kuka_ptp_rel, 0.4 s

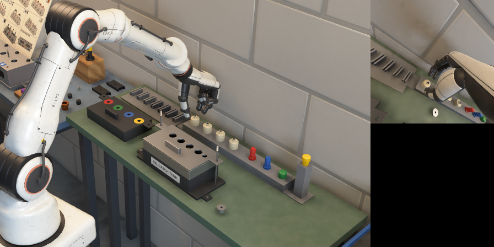R joints 2 28 97 -25 22 21, 755 -27 84, 0 0 -100, 98 -21 0, 42, tips 21 35 177, 34 98 178, 9 98 178, -14 57 94, -30 56 84. Torso joints 505. Base. Camera -578 -896 1059, 69 47 -54, 57 -82 2

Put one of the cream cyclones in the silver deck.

PTP_REL {A1 -0.01, A2 1.26, A3 0.58, A4 -1.38, A5 -2.00, A6 2.52}
GRIP(42.1)
